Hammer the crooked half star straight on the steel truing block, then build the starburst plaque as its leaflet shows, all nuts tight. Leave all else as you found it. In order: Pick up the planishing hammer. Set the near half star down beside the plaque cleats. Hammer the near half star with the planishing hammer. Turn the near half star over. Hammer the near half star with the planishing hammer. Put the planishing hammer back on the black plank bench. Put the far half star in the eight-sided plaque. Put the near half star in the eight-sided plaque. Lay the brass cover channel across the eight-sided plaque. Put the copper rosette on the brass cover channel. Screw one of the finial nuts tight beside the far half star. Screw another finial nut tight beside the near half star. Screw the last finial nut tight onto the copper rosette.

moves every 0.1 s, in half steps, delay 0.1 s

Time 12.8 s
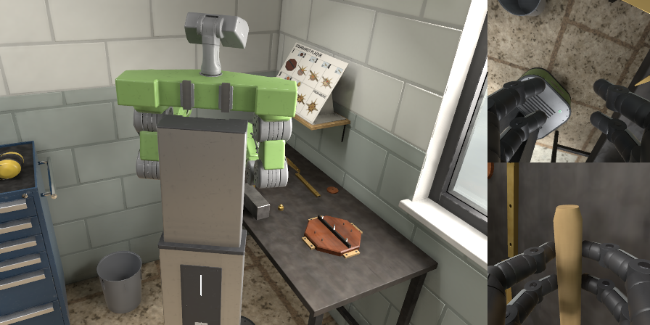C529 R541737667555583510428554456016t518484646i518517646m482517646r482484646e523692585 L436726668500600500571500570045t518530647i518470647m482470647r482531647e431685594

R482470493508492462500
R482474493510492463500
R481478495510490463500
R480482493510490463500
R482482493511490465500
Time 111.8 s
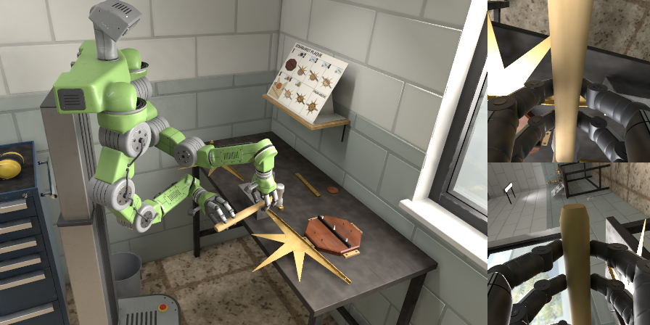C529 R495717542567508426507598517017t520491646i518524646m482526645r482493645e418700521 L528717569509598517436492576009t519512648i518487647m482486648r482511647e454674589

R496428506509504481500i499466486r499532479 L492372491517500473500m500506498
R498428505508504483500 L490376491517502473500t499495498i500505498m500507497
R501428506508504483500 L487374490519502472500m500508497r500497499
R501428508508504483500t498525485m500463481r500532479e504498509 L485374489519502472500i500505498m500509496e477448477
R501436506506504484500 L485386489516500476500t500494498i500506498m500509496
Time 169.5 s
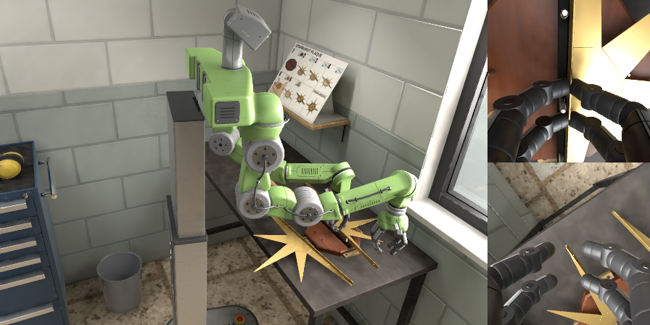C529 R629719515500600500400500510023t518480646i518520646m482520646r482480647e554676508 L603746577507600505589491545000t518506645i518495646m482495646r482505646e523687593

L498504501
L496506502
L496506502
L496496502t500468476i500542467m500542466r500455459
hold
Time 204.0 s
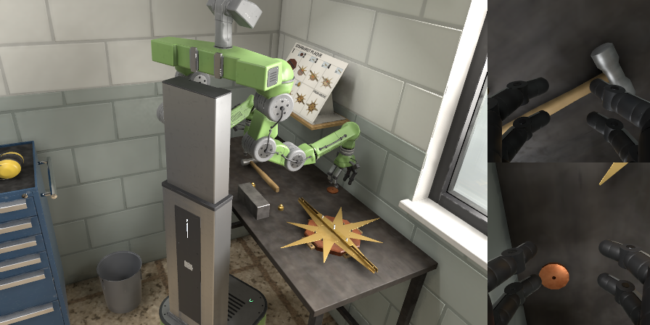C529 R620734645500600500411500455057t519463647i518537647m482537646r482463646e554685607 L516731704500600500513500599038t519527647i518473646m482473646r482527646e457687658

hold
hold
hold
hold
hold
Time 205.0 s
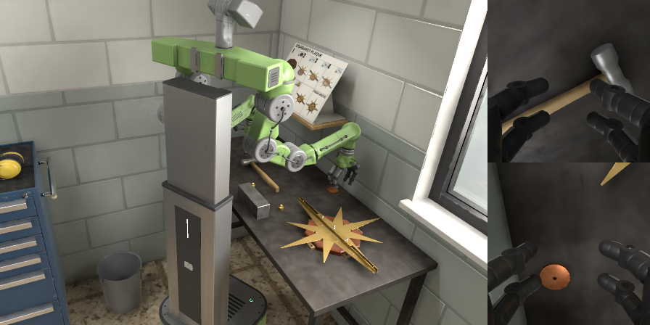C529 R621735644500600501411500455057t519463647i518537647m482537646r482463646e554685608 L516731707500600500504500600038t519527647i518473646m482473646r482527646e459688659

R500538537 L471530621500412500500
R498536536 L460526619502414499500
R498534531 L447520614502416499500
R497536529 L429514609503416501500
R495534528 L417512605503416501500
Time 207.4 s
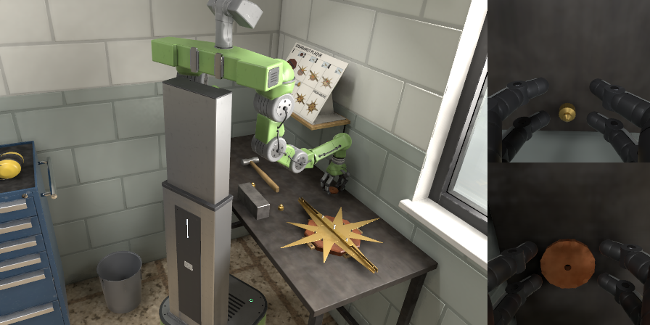C529 R618755663500600500410500455058t519463647i518537646m482537646r482464647e557691615 L468741765500600500410500456038t519527647i518473646m482473646r482527646e457692690

Rt500511500i500489500m500489501 L491526519
Rt500505500 L488538527
Rt500505500i500495500m500495500r500505500 L486540528
R499500498i500496500m500497500r500505500 L487536521
Rr500505500 L494530511
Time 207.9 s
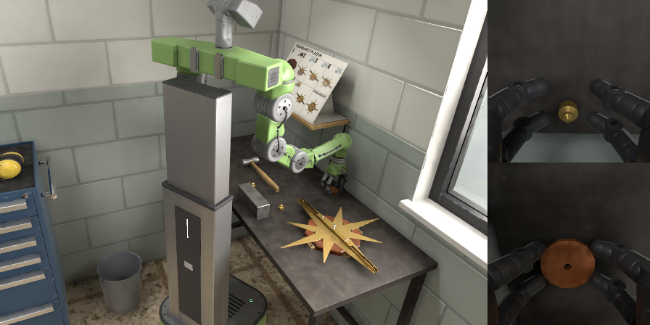C529 R618755664500600500410500455041t519471647i518528647m482529647r482468647e558691616 L466748770500600499410500456038t519527647i518473646m482473646r482527646e456692694

Rt500504499i500494499m500493499r500506499 L497526503
Rt500512496i500483495m500481494r500516495 L496524502
Rt500519494i500475491m500472490r500525492 L498518501
Rt500515496i500481494m500478493r500520494
Rt500507498i500487496m500485496r500514496 L500500500
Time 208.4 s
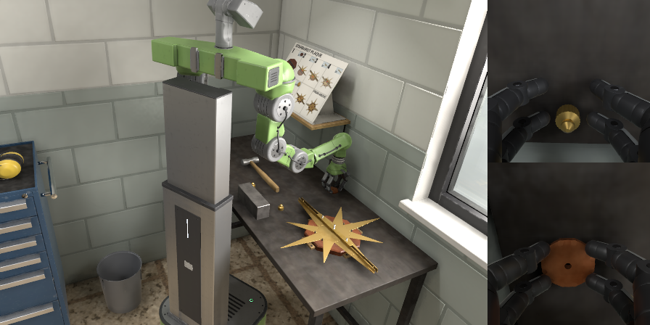C529 R618755664500600501411500455028t519478645i518523645m482523646r482474646e558691615 L465755772500600500410500456038t519527647i518473646m482473646r482527646e456693695

Rt500504499i500492497m500490497r500510497
Rt500501500i500495499m500494499r500506499 L501498497
R501500497500500500500t499500500i500496499m500495499r500505499
hold
hold
Rt500501500
R499500498
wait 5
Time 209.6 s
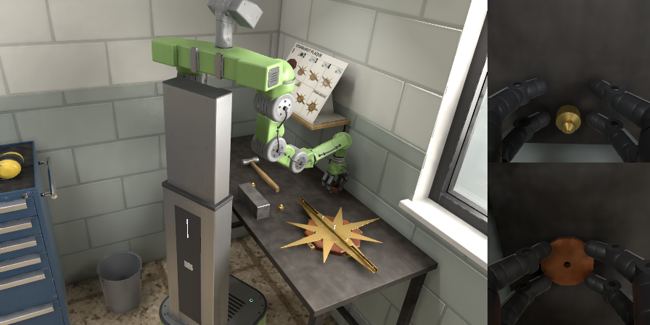C529 R618754664500600500411500455029t518477645i518522646m482523646r482474646e557691615 L465755772500600500410500456038t519527647i518473646m482473646r482527646e456693695

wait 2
Rr500505499 Lt500498500i500501500m500501500r500498500
R499504498t500498500i500500499m500498499r500502499 Lt500492500i500507500m500507500r500492500
R499508498t500493501i500506501m500505500r500497500 Lt500488500i500511500m500511500r500488500
Rt500489501i500511501m500510501r500493501 Lt500495500i500511500m500511500r500490500
Rt500490501i500511501m500511501r500492501 Lt500495500i500504500m500504500r500495500
R499504498t500493501r500493501 Lt500499500m500501500r500498500
Rt500498500 Lt500493498i500506498m500509497r500490497
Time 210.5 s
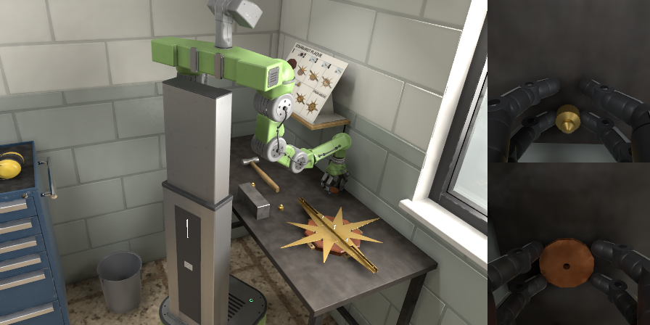C529 R618755664500600500411500455047t519468646i518531646m482531646r482468646e557692615 L465755772500600500410500456017t519517647i518484646m482481647r482519647e456693695

Ri500503500m500503500 Lt500488494i500517493m500519492r500480491
Ri500503501r500497501 Lt500482491i500525487m500528486r500471485
Rm500502501 Lt500489494i500517491m500526488r500474487
Lt500495498i500508496m500522490r500478490
Rm500499500r500497500 Lt500502501i500498501m500512496r500488496
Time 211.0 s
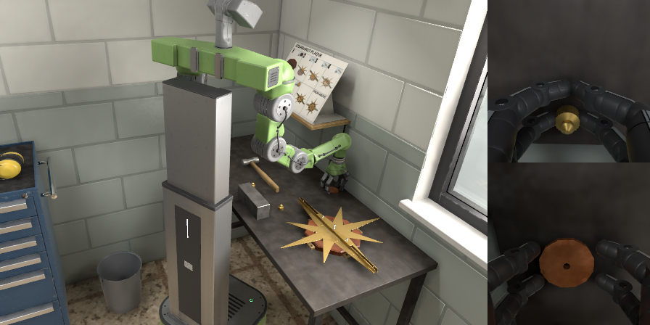C529 R618755664500600501411500455052t519466646i518534646m482535646r482466647e557692615 L465755772500600500410500456000t518506642i518495641m482482646r482516646e456693695

Lt500508503i500490504m500504499r500496499
Rr500498500
Lt500503501i500496501m500508497r500492497
Lt500492497i500510496m500518493r500482493
Rr500501500 Lt500484493i500522489m500529487r500471486
Lt500483492i500523488m500532484r500468483
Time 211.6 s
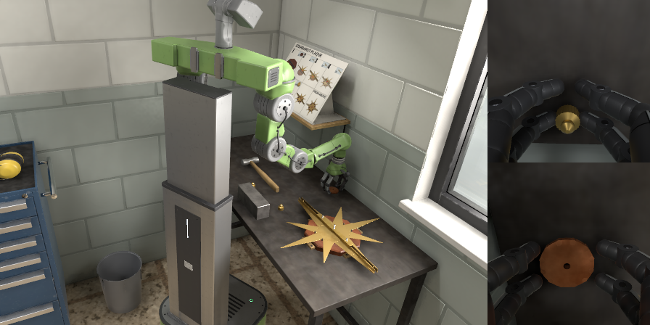C529 R618755664500600500411500455052t519466646i518534647m482534647r482464647e557691616 L465755772500600500410500456005t518511644i518490644m482482646r482517647e456693695

Lt500491495i500513493m500528487r500472486
L499490498t500498499i500504498m500519493r500481492
Rr500501500 L501480497t500506502i500494503m500509498r500491497
Rr500502500 L504464489t500508503i500489504m500504499r500495499
L508454479
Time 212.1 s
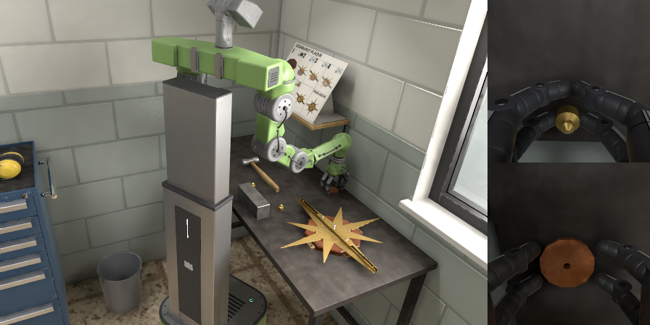C529 R618755664500600500411500455052t519466646i518534647m482534647r482464647e557691616 L465753772500600500410500456000t518508643i518494642m482482647r482517646e456693695

L512446473t500498499i500501499m500512495r500488495
Rr500502500 L513446470t500489495i500515493m500522490r500478490
Rr500502500 L508462479t500482491i500525487m500531484r500468483
Rr500502500 Lt500487493m500531484
Ri500501500 Lt500495497i500508496m500524490r500476489
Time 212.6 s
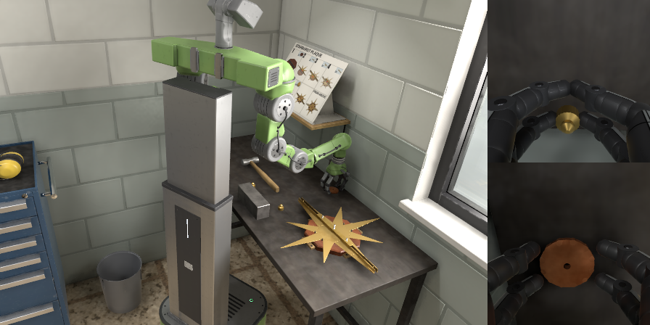C529 R618755664500600500411500455052t519466646i518534647m482534647r482466647e557691616 L467742767500600501410501456000t518506642i518495641m482482646r482516646e456693691

Lt500502501i500498501m500514495r500486495
L501498497t500509503i500489504m500504499r500496499
Ri500500501
Rt500503500i500497500m500497500r500504500 Lt500501500i500498501m500511496r500489496
Rt500505500i500495500m500495500r500505500 L499498498t500489495i500514494m500522491r500478490
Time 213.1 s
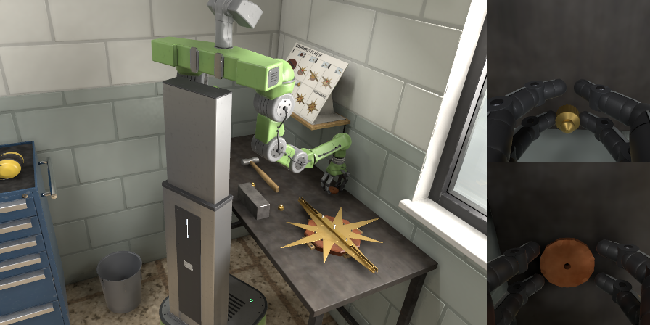C529 R618755664500600500411500455053t519466646i518535646m482534646r482466647e557691615 L468741766500600500410500456010t518514645i518488644m482481647r482517647e457692691

Ri500495500m500495500r500505500 Lt500481491i500525487m500532484r500468483
Rt500505500i500495500m500495500r500505500 Lt500486493m500532484
Rt500504500i500495500m500495500r500505500 Lt500493496i500511494m500527487r500473487
Ri500495500m500497500 Lt500499500i500502499m500518493r500482493
Ri500497499m500496499r500504499 Lt500507503i500492504m500507498r500492498
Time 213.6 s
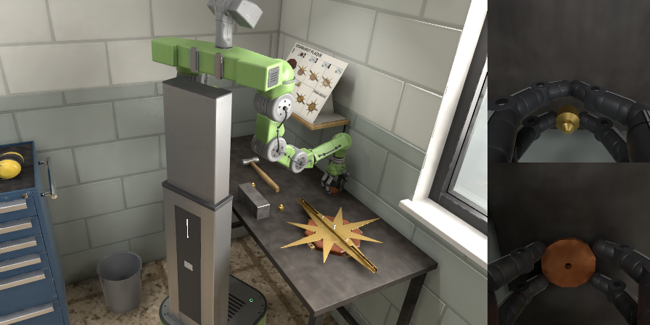C529 R618755664500600500410500455042t519472647i518530647m482528647r482471647e557691615 L468741766500600500410500456000t518506642i518496641m482482646r482516646e457692691

Rt500505499i500494499m500491498r500509498 Lt500509503i500489504m500504499r500496499
Rt500507498i500493498m500489497r500511497 Lt500507502r500495498
Lt500495498i500506497m500517494r500483493
Rt500505499i500495499m500492498r500507498 Lt500484493i500521489m500528487r500472486
Rt500504499i500496499 Lt500482491i500525487m500532483r500468483
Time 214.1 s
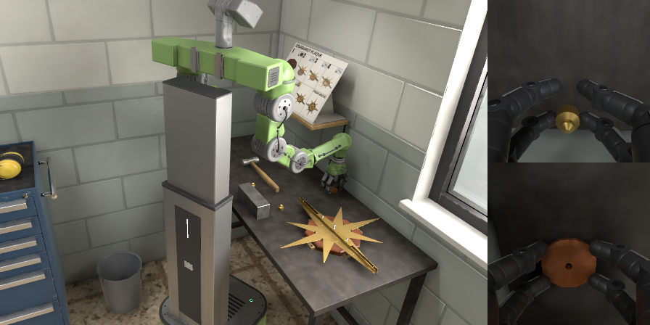C529 R618755664500600501411500455037t519474646i518527646m482527646r482473646e557692615 L468741766500600500410500456010t518513644i518487644m482482647r482517646e457692691

Lt500489494i500516491
Lt500496498i500506497m500522490r500477490
Lt500503501i500496502m500512495r500487495
Lt500509503i500488505m500504499r500496499
Lt500508503
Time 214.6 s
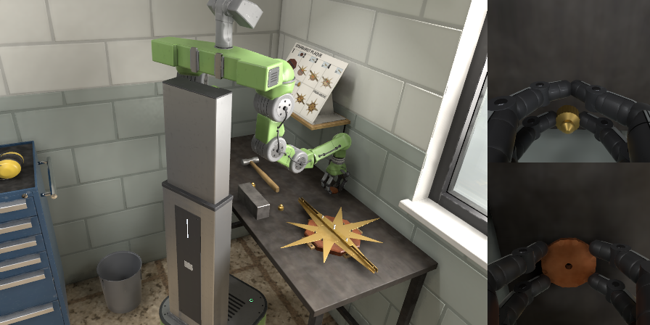C529 R618755664500600501411500455038t519473646i518527646m482527646r482473646e557692615 L468741766500600500410500456000t518508642i518495641m482482646r482517646e457692691

Lt500499500i500500501m500513496r500488496
Lt500487495i500517492m500525489r500476489
Lt500482491i500526486m500532483r500468483
Lt500487493i500519489
R500498496 L529488481t500493496i500511494m500526487r500473487
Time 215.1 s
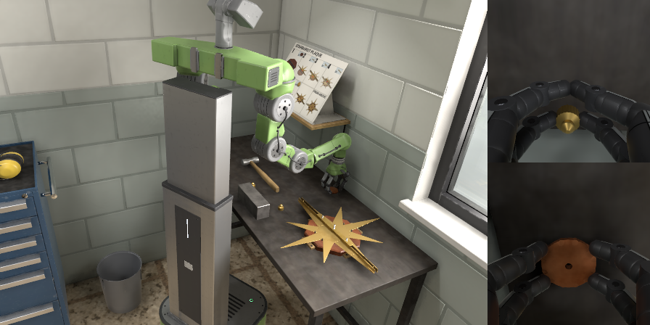C529 R618755664500600501411500455038t519473646i518527646m482527646r482473646e557692615 L468741766500600500410500456000t518507642i518495641m482482646r482517646e457692691

R500490496 L572474454500502500500t500501500i500501500m500517494r500482493
R504484489 L604466432500508500500t500507503i500491504m500507499r500492498
R507482482t500504499i500494499m500493499r500507499 L613468423500512500500t500508503i500488504m500504499r500495499
R511478476t500497502i500502502m500504502r500497502 L615476423500524500500i500491503
R513476470t500496502i500503502m500506502r500495502 L615484423498542501500t500494498i500508497m500518493r500482493
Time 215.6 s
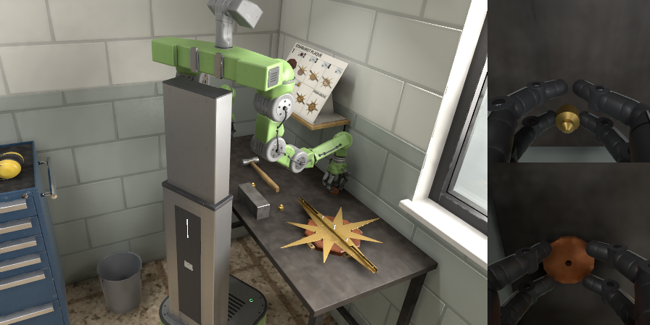C529 R618753663500600500411500455030t519477645i518524645m482521645r482478645e557691615 L483737757500600500409500459004t518511644i518491643m482481647r482517647e462693684

R511480476t500497501 L587490439497540499500t500484493i500523489m500529486r500471486
L541496469499522498500t500482492i500525487m500532484r500468483
R498496496 L508498492499506498500t500490495i500514492m500530485r500470484
Lt500497499i500504498m500521491r500479491
Lt500505501i500495502m500511496r500489496
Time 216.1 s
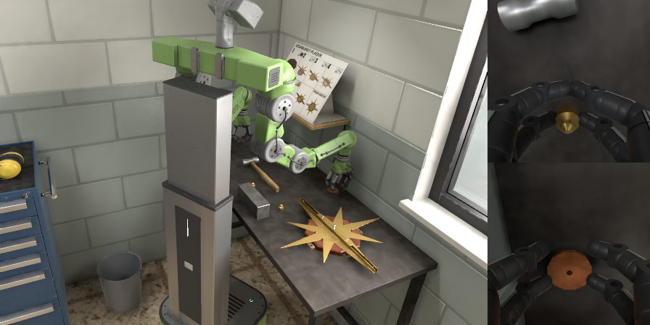C529 R621749658500600501411500455035t519474647i518526647m482526646r482475646e558690613 L504734743500600500402500482000t518506642i518496641m482482646r482516646e466693679

Lt500509503i500489504m500504499r500496499
hold
Lt500498500i500502499m500514495r500486495
Lt500486494i500518491m500526488r500474488
Lt500482491i500525487m500533483r500468483
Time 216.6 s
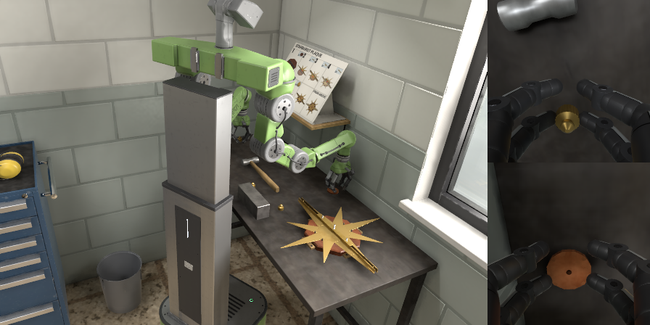C529 R621749658500600500411500455035t519474647i518526647m482526646r482475646e558690613 L503734743500600500402500482011t518514645i518487644m482481647r482517647e466693679

Rt500498500i500502500m500502500r500498500 L501498497t500488494i500517491m500531485
R497500499t500493500i500507500m500507500r500493500 L529500470500506500500t500494497i500508496m500525489r500476488
R498504501t500488500i500512500m500512500r500487500 L566502435500512500500t500501500i500498501m500515494r500485494
R498506501t500488500i500512500m500512500r500488500 L574500403500512500500t500508503i500489505m500505499r500495499
R499506498 L562494384500508500500t500508503i500489505m500504499r500495499
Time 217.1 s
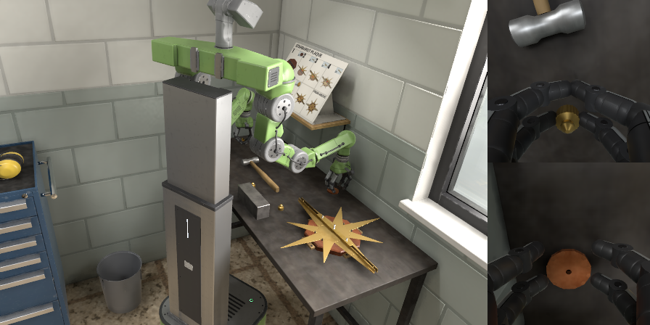C529 R621750658500600500410500455048t519467647i518532647m482532647r482468647e558690613 L510734737500600500401500486000t518507642i518495641m482482646r482517646e468693676

R497504499 L549490375500506500500t500504501i500494502m500507497r500493497
R496504500 L545488372499506498500t500492496i500511494m500520492r500480491
R496504502 L544490375499506498500t500482492i500524487m500531485r500470484
R497504503 L546490374497506499500t500484492i500523488m500532484r500468483
R499504503 L549494375497512499500t500491495i500514493m500530485r500470485
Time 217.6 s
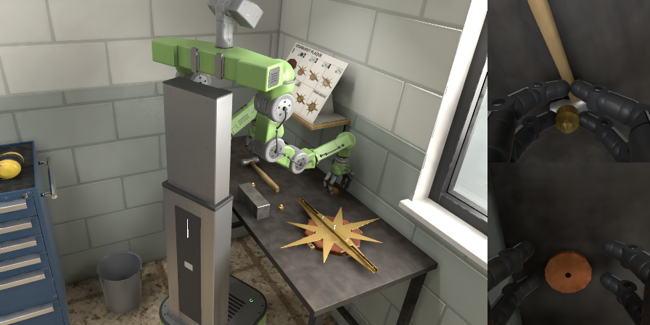C529 R621752658500600500411500455063t519460647i518539647m482540647r482461647e557691613 L524732706500600501400500493000t518507642i518495640m482482646r482516646e465695663

R498506501 L550496378497520499500t500498499i500504498m500520491r500479491
R498508501 L534498416497518499500t500505502i500494503m500511497r500489497
R498510501 L512498462t500509504i500488505m500504499r500496499
R497512499 L499500494t500507503
R496512500 Lt500498499i500502499m500514495r500486495
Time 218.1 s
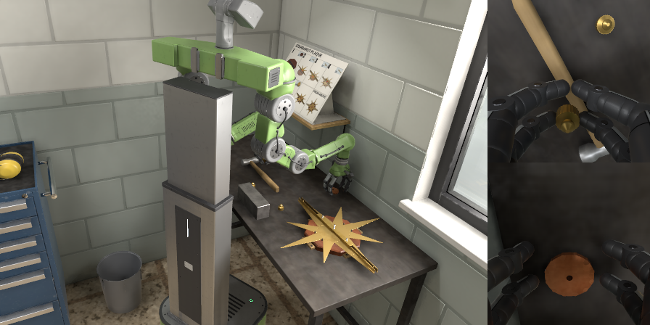C529 R621753659500600500411500455063t519460647i518540647m482540647r482461647e558691614 L534731682500600501400500504001t518510643i518493642m482482646r482517647e466696658

R496508500 Lt500486494i500519491m500526489r500474488e492460497
Lt500482491i500526486m500532483r500468483
Lt500487494i500518490
Lt500494497i500509496m500525488r500475488e492460497
R497502499 Lt500501500i500499500m500515494r500484493e492458497
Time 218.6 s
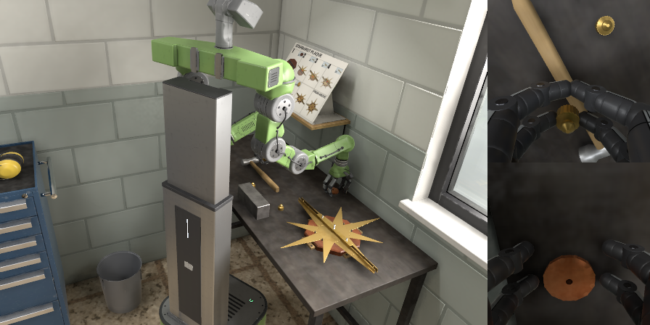C529 R621755659500600500411500455064t519460647i518540647m482540647r482461647e558692614 L534731682500600500400500504000t518507642i518496641m482483646r482516646e466696658

Lt500508503i500490504m500505499r500494498
Lt500508503i500489504m500504499r500495498
Lt500504502i500494503m500507498r500492498
Rr500499500 Lt500492497i500511496m500520492r500480492
Lt500483492i500524488m500531485r500470485
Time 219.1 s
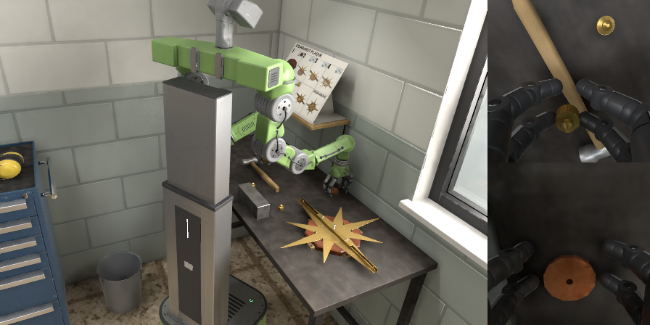C529 R621755659500600500411500455064t519460647i518540647m482540647r482461647e558692614 L534731682500600500400500504012t518514645i518486645m482481647r482517647e466696658

Ri500501500 Lt500484491i500523487m500532483r500468483
Lt500491495i500513492m500529485r500471485
R497502499499500498500t500505500i500496500m500496500r500505500 Lt500498499i500503498m500520492r500480491
R496502500497500497500i500495500m500495500 Lt500505502i500493503m500510497r500490497
R496502500495500498500t500505500r500505500 Lt500509503i500488504m500504499r500495498
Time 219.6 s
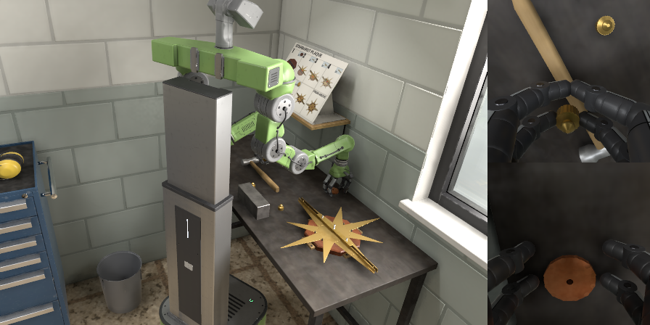C529 R621755659500600500411500455060t519462647i518539647m482540646r482462647e558692614 L534731682500600500400500504000t518507642i518495641m482482646r482517646e466696658

Rt500505500i500495500m500495500r500505500 Lt500506502i500492503m500507498r500493498
Rt500505500i500495500m500495500r500505500 Lt500494497i500508496m500519492r500481492
Ri500495500m500495500r500505500 L498498501t500484493i500522489m500530486r500470485
Ri500497500m500495500 Lt500484492i500523488m500532483r500468483
Rt500502500m500498500r500502500 Lt500491496i500514493m500530485r500470485
